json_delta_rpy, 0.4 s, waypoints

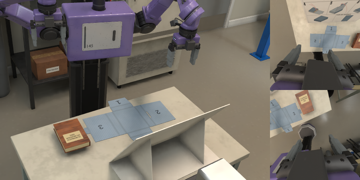R 393 -284 381, 0 0 -100, 0 -100 0, 94. L 556 211 330, 0 0 -100, 0 -100 0, 94. Camera 1563 -423 1010, -74 33 -58, 34 94 10

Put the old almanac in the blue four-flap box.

{"right": {"position": {"x": -44.4, "y": -71.3, "z": -0.8}, "rotation": {"roll": 0.2, "pitch": 0.0, "yaw": -10.3}}, "left": {"position": {"x": 42.8, "y": -108.9, "z": 0.1}, "rotation": {"roll": 0.2, "pitch": 0.1, "yaw": -10.3}}}
